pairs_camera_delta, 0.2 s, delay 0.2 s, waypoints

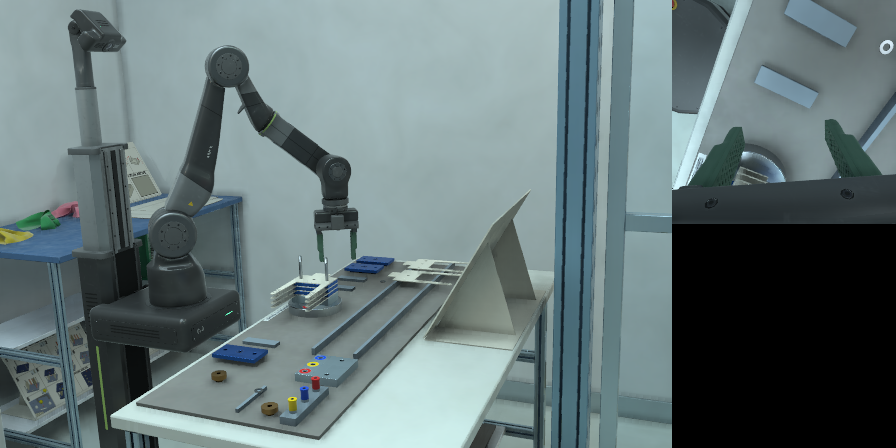R 4 82 1905, 4 98 20, 99 -6 10, 72. Base. Camera 585, -4 -98 -21

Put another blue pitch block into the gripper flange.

position x=+32 y=+0 z=+76 rotation rx=-0.7 ry=-24.0 rz=-4.9 | base forward=+0 left=-1 turn_left=+0.1
